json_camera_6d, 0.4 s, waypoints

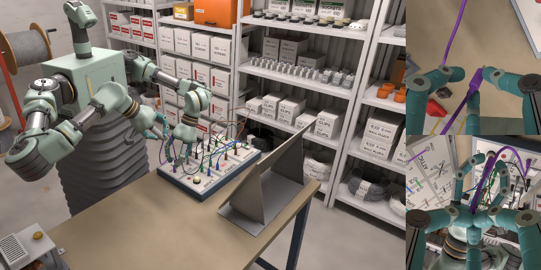R -130 4 1054, 59 51 62, -43 -45 78, 0, tips 0 -8 134, 7 4 133, -6 4 134. L -100 98 1131, -32 92 21, 66 6 74, 26, tips 0 21 147, 18 -10 146, -18 -11 146. Base. Camera 841, -1 -86 -50
{"right": {"position": [-0.130, 0.004, 1.054], "rotation": [-0.683, 0.729, 0.045, -0.431, -0.452, 0.781], "gripper": 0.000, "thumb": [0.000, -0.008, 0.134], "index": [0.007, 0.004, 0.133], "middle": [-0.006, 0.004, 0.134]}, "left": {"position": [-0.100, 0.098, 1.131], "rotation": [-0.674, -0.378, 0.634, 0.664, 0.064, 0.745], "gripper": 0.026, "thumb": [0.000, 0.021, 0.147], "index": [0.018, -0.010, 0.146], "middle": [-0.018, -0.011, 0.146]}, "base": [0.000, 0.000, 0.000]}

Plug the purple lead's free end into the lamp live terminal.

{"right": {"position": [-0.130, 0.004, 1.054], "rotation": [-0.683, 0.729, 0.046, -0.431, -0.452, 0.781], "gripper": 0.000, "thumb": [0.000, -0.002, 0.129], "index": [-0.002, -0.002, 0.127], "middle": [0.003, -0.002, 0.127]}, "left": {"position": [-0.100, 0.098, 1.131], "rotation": [-0.675, -0.378, 0.634, 0.664, 0.064, 0.745], "gripper": 0.026, "thumb": [0.000, 0.021, 0.147], "index": [0.018, -0.011, 0.146], "middle": [-0.018, -0.011, 0.146]}, "base": [0.000, 0.000, 0.000]}
